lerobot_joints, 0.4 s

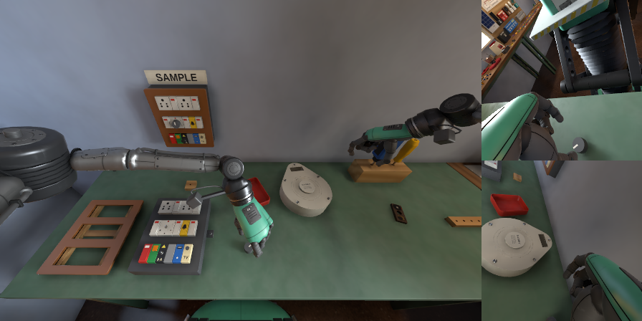R joints 118 72 -124 78 130 -57 -59, 525 -416 168, -3 -1 -100, 64 77 -3, 43, tips 15 7 119, 15 86 119, 6 44 74, -10 40 66, -22 39 59. L joints 89 28 -104 106 117 -63 -78, 293 -21 76, -1 1 -100, 82 57 0, 32, tips 15 -15 124, 15 -79 125, 6 -43 74, -10 -40 66, -21 -39 60. Torso joints 261. Base. Head 0 38. Camera 133 0 538, 72 0 -70, 0 -100 0
{"right_j1.pos": 117.9, "right_j2.pos": 72.3, "right_j3.pos": -124.0, "right_j4.pos": 78.2, "right_j5.pos": 130.3, "right_j6.pos": -57.3, "right_j7.pos": -59.4, "right_grip.pos": 44, "right_thumb_x.pos": 15.4, "right_thumb_y.pos": 7.3, "right_thumb_z.pos": 118.8, "right_index_x.pos": 14.7, "right_index_y.pos": 86.3, "right_index_z.pos": 119.5, "right_middle_x.pos": 5.9, "right_middle_y.pos": 43.5, "right_middle_z.pos": 74.1, "right_ring_x.pos": -10.1, "right_ring_y.pos": 40.2, "right_ring_z.pos": 65.8, "right_little_x.pos": -21.5, "right_little_y.pos": 38.9, "right_little_z.pos": 59.2, "left_j1.pos": 89.4, "left_j2.pos": 27.8, "left_j3.pos": -104.3, "left_j4.pos": 106.5, "left_j5.pos": 116.9, "left_j6.pos": -63.2, "left_j7.pos": -77.7, "left_grip.pos": 33, "left_thumb_x.pos": 15.0, "left_thumb_y.pos": -14.5, "left_thumb_z.pos": 124.4, "left_index_x.pos": 15.1, "left_index_y.pos": -79.0, "left_index_z.pos": 125.1, "left_middle_x.pos": 6.0, "left_middle_y.pos": -43.5, "left_middle_z.pos": 74.3, "left_ring_x.pos": -9.6, "left_ring_y.pos": -40.5, "left_ring_z.pos": 66.2, "left_little_x.pos": -21.3, "left_little_y.pos": -39.0, "left_little_z.pos": 59.6, "t1.pos": 260.6, "forward.pos": 0.0, "left.pos": 0.0, "turn_left.pos": 0.0, "pan.pos": 0.1, "tilt.pos": 37.9}

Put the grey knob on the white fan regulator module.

{"right_j1.pos": 117.8, "right_j2.pos": 72.2, "right_j3.pos": -124.0, "right_j4.pos": 78.2, "right_j5.pos": 130.3, "right_j6.pos": -57.3, "right_j7.pos": -59.4, "right_grip.pos": 44, "right_thumb_x.pos": 15.3, "right_thumb_y.pos": 7.3, "right_thumb_z.pos": 118.8, "right_index_x.pos": 14.7, "right_index_y.pos": 86.1, "right_index_z.pos": 119.3, "right_middle_x.pos": 6.0, "right_middle_y.pos": 43.7, "right_middle_z.pos": 73.9, "right_ring_x.pos": -10.2, "right_ring_y.pos": 40.2, "right_ring_z.pos": 66.0, "right_little_x.pos": -21.5, "right_little_y.pos": 39.1, "right_little_z.pos": 59.0, "left_j1.pos": 87.9, "left_j2.pos": 27.2, "left_j3.pos": -104.5, "left_j4.pos": 104.7, "left_j5.pos": 116.3, "left_j6.pos": -62.9, "left_j7.pos": -79.3, "left_grip.pos": 33, "left_thumb_x.pos": 14.9, "left_thumb_y.pos": -14.0, "left_thumb_z.pos": 124.3, "left_index_x.pos": 15.0, "left_index_y.pos": -78.7, "left_index_z.pos": 125.1, "left_middle_x.pos": 6.8, "left_middle_y.pos": -43.5, "left_middle_z.pos": 74.5, "left_ring_x.pos": -9.7, "left_ring_y.pos": -40.0, "left_ring_z.pos": 65.8, "left_little_x.pos": -21.5, "left_little_y.pos": -38.9, "left_little_z.pos": 59.2, "t1.pos": 260.6, "forward.pos": 0.1, "left.pos": 0.1, "turn_left.pos": 0.0, "pan.pos": 0.0, "tilt.pos": 37.9}
